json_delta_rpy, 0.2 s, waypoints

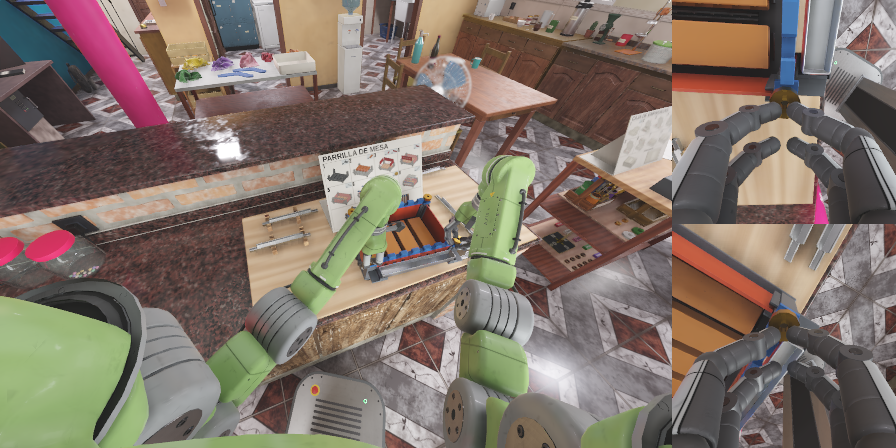R 560 -290 1086, -3 3 -100, -53 -85 -1, 4, tips 18 -10 146, 18 10 146, -18 10 147, -18 -10 147. L 446 -14 1086, -1 3 -100, -90 -43 0, 4, tips 19 9 146, 18 -10 146, -18 -11 146, -18 11 147. Base. Camera 103 13 1658, 62 11 -78, 17 -99 0

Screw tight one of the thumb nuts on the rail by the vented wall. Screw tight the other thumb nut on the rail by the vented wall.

{"right": {"position": {"x": 7.3, "y": 8.3, "z": -8.6}, "rotation": {"roll": -0.1, "pitch": 1.2, "yaw": -31.8}, "grip": 0.04, "thumb": {"thumb_x": 0.2, "thumb_y": -0.4, "thumb_z": 0.3}, "index": {"index_x": 0.0, "index_y": 0.5, "index_z": 0.5}, "middle": {"middle_x": 0.0, "middle_y": 0.4, "middle_z": 0.7}, "ring": {"ring_x": 0.0, "ring_y": -0.2, "ring_z": 0.5}}, "left": {"position": {"x": 12.0, "y": 2.7, "z": -8.5}, "rotation": {"roll": 0.8, "pitch": 0.5, "yaw": -31.5}, "grip": 0.05, "thumb": {"thumb_x": -0.5, "thumb_y": 1.5, "thumb_z": 1.1}, "index": {"index_x": 0.0, "index_y": -0.5, "index_z": 1.3}, "middle": {"middle_x": 0.0, "middle_y": 0.2, "middle_z": 0.7}, "ring": {"ring_x": 0.0, "ring_y": 0.3, "ring_z": 0.1}}}
